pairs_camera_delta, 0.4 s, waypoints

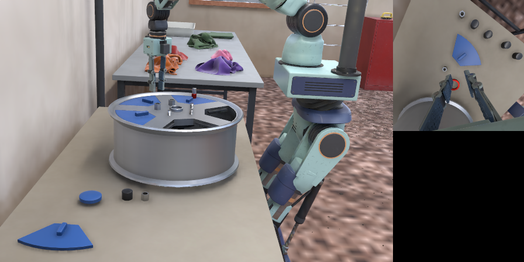R -154 -179 1709, -5 94 33, 68 -22 70, 34. Base. Camera 567, 5 -94 -33

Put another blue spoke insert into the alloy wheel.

position x=-5 y=+25 z=+34 rotation rx=+2.4 ry=-45.3 rz=-15.8 | base forward=-1 left=+0 turn_left=+0.0
